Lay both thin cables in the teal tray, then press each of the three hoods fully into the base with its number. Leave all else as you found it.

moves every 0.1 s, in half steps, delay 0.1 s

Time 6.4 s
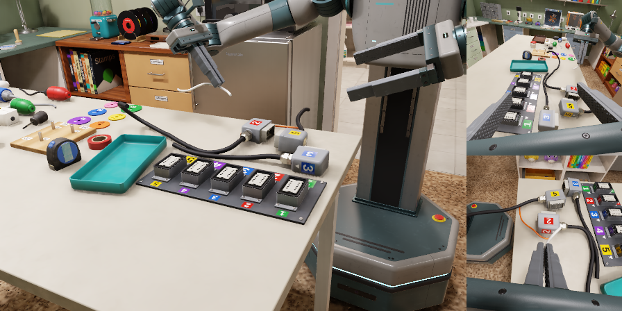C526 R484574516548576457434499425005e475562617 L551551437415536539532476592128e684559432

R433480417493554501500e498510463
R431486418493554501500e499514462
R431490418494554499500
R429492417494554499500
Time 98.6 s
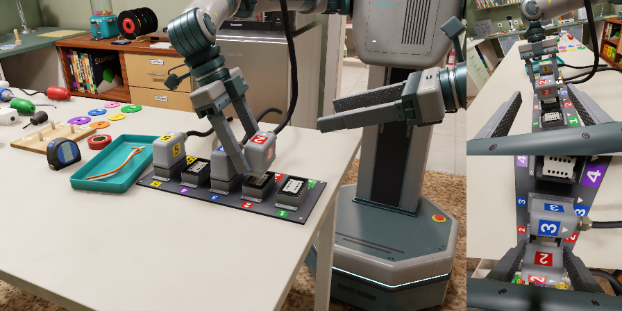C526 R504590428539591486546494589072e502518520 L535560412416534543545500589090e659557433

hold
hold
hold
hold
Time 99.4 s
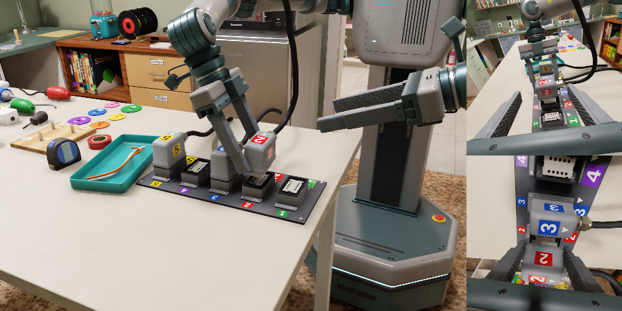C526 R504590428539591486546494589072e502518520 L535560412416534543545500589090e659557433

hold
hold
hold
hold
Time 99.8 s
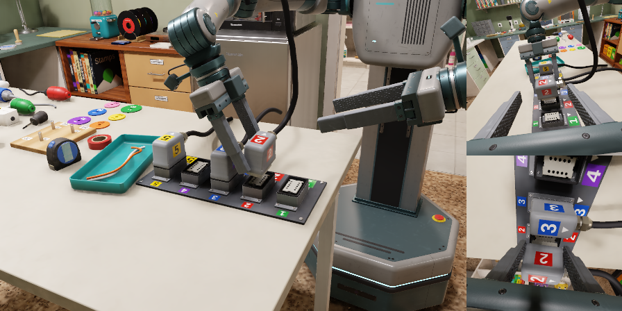C526 R504590428539591486546494589072e502518520 L535560412416534543545500589090e659557433

hold
hold
R502510505502500501500
R501526507
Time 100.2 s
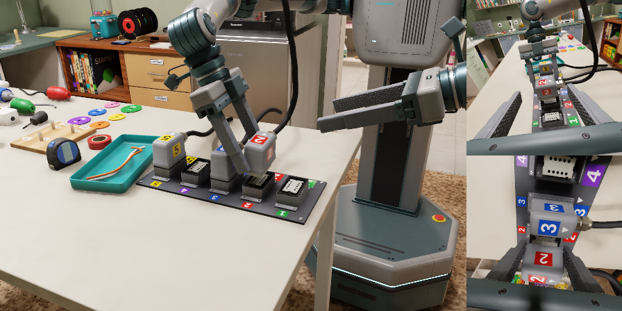C526 R504590428539591486546494589072e502518520 L535560412416534543545500589090e659557433

R501532507501500503500
R500526504
R500512504
R504504506
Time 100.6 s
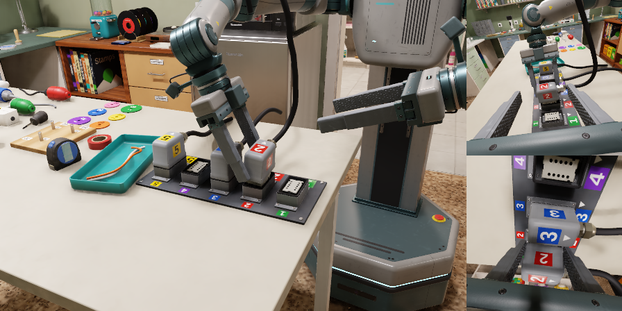C526 R504595429537592487546494589072e502520520 L535560412416534543545500589090e659557433

R505500509499500497500
R506500512497500496500
R504502511492500494500
R502508510488500492500
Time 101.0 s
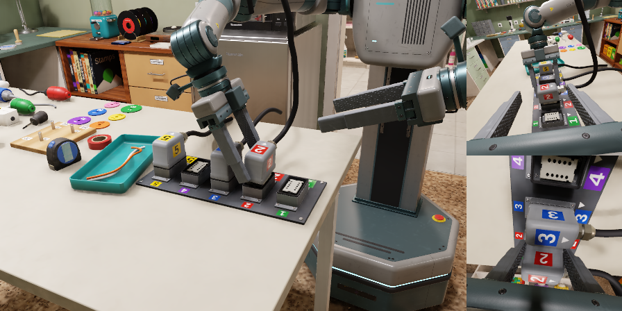C526 R504595429538591486546495589072e501520521 L535560412416534543545500589090e659557433

R501512507487500489500
R501516507487500489500
R502516505
R502514505
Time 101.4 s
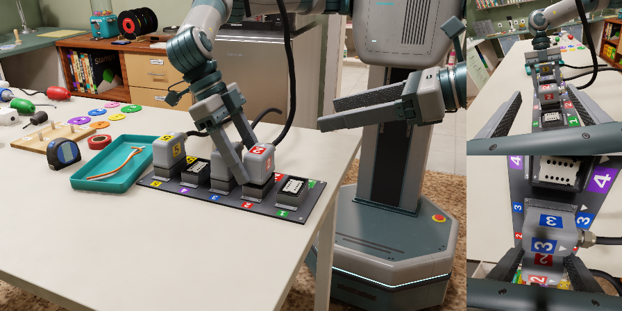C526 R504597430543587478546500589072e495522527 L535560412416534543545500589090e659557433

hold
hold
R502510505502500501500
hold
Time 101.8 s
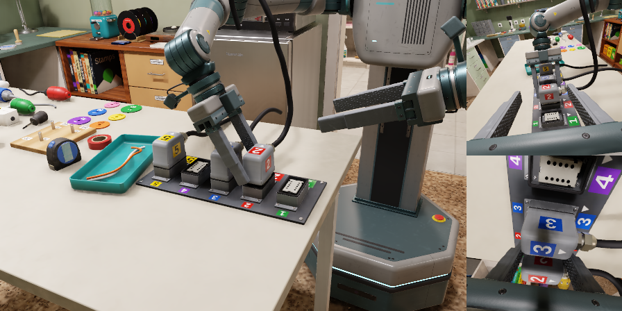C526 R504597430544587477546500589072e494523527 L535560412416534543545500589090e659557433

hold
hold
R500516504
R497524505
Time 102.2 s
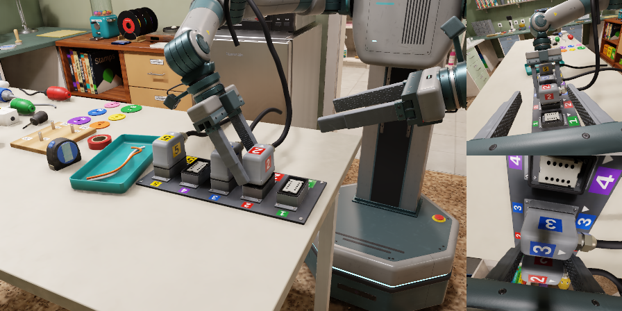C526 R504597430544587477546501589072e494523527 L535560412416534543545500589090e659557433

R495530506
R492534507
R492534507
R492530507
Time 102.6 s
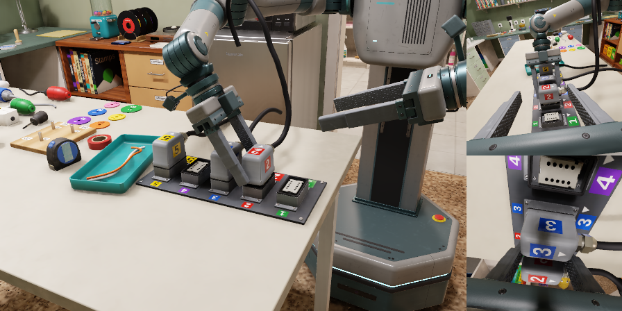C526 R504597430546586477546500589072e495524527 L536560412416534542545501589090e658557433

R498516504
R504498502 L497500501
R504490502
R504484502
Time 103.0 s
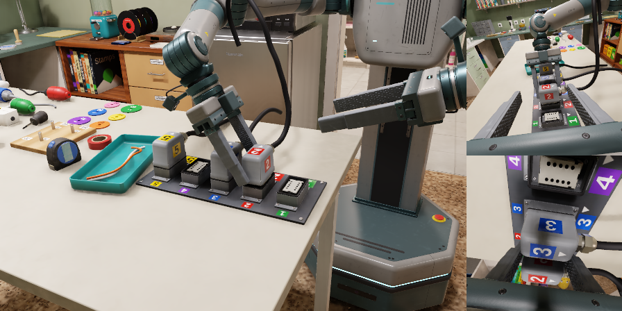C526 R504597430544587477546500589072e495523527 L535561412416534543545500589090e658557433

hold
R501484503
L505496504
hold
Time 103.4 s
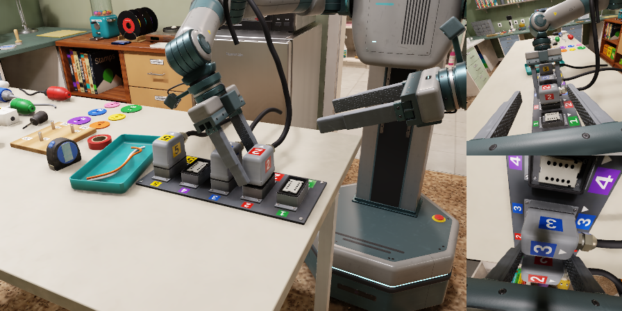C526 R504597430543588478546500589072e494522527 L535560412416534543545500589090e659557433

hold
hold
R501484503
hold
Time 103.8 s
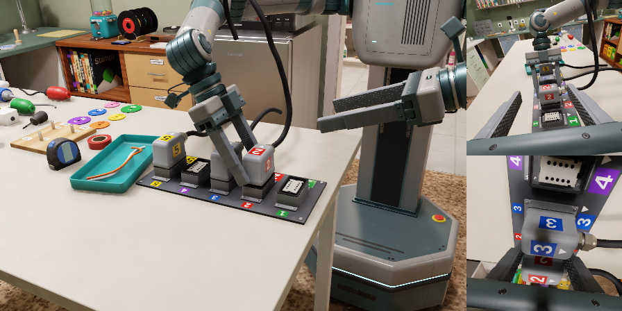C526 R504597430542588478546500589072e495522527 L535560412416534543545500589090e659557433

R503488504
R503494504499500497518
R504496502
R502502505
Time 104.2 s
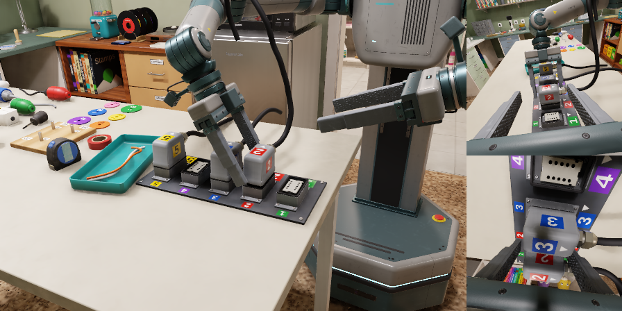C526 R503596429543588478546500589090e495521527 L535560412416534543545500589090e659557433

R489476513
R473438520500500500500e497470505
R476408517504500511500
R501404507510500520500
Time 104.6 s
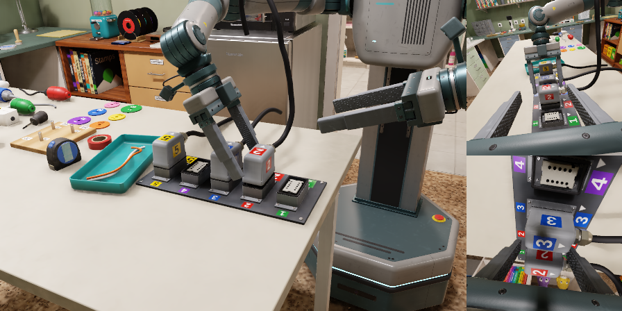C526 R500589431542588478546500589090e494517528 L535560412416534543545500589090e659557433

R537424489511500523500
R560448473510500516500
R552472474
R534486485
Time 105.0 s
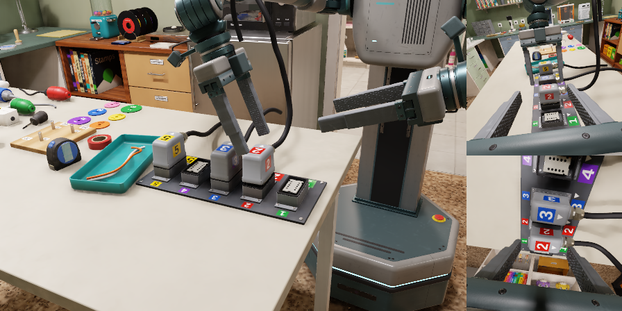C526 R507579428534593483545500589090e500508524 L535560412416534543545500589090e659557433

hold
R505496503500500500460
R503498504500500500460 L501496503
R503498504500500500460
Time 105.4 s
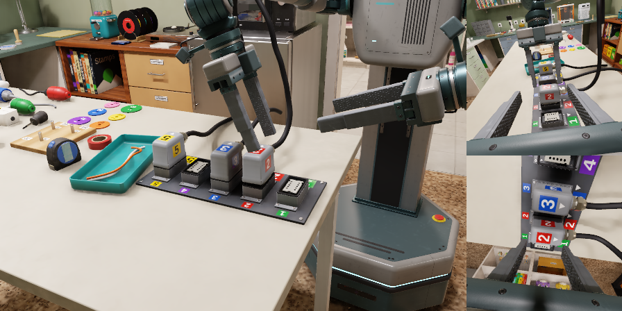C526 R509579427533593483546500589050e501507523 L535560412416534543545500589090e659557433

R501498503500500500470
R501498503
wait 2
R503508504
R502520505
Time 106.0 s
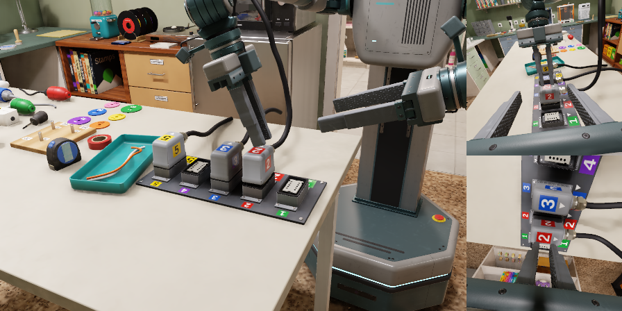C526 R509579427533593483546500589020e501507523 L535560412416534543545500589090e659557433

R501536507
R498546508
R497548507
R496556509
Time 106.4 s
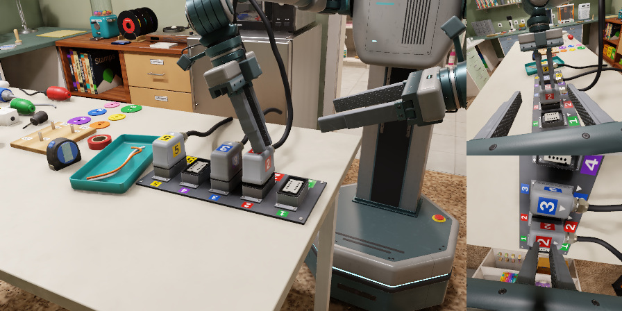C526 R509582427533593482546501589020e500509524 L535560412416534543545500589090e659557433

R496560509
R497558510504500500500
hold
hold
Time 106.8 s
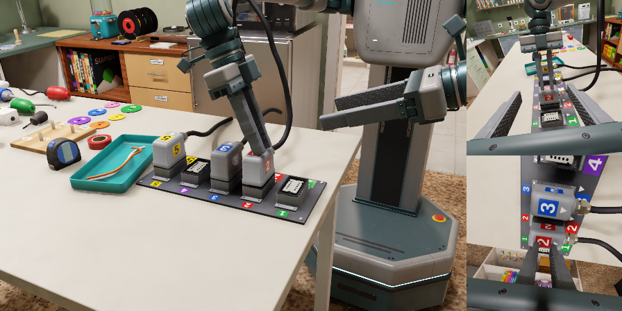C526 R509583427534592480546503589021e499511524 L536560412416534542545501589090e658557433

hold
hold
R497552512
R497540512
R500510509
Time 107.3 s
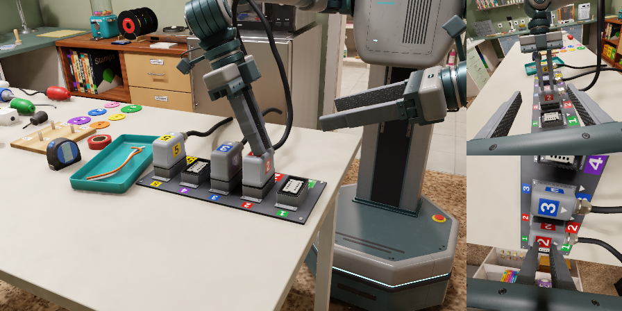C526 R509583427534592480546502589021e499511524 L536560412416534543545501589090e658557433

R502490510
R502486510
R502486510504500502540
R502486505502500501540
